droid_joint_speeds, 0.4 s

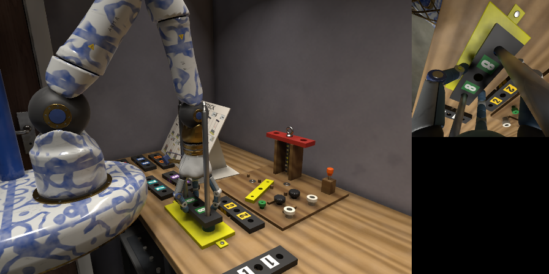R joints 11 29 1 140 -2 12 -11, 341 -52 54, -2 0 -100, 100 3 -2, 77, tips 0 -32 148, 49 31 150, -40 27 148. Torso joints 578. Base. Camera 21 -615 431, 52 81 -28, 84 -54 -3

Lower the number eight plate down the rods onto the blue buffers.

[-0.01, 0.03, 0.00, -0.01, 0.00, -0.02, 0.01, 0.47, -0.003, -0.101, 0.035, 0.020, 0.069, 0.007, -0.034, 0.077, 0.008, 0.000, 0.000, 0.000, 0.000]
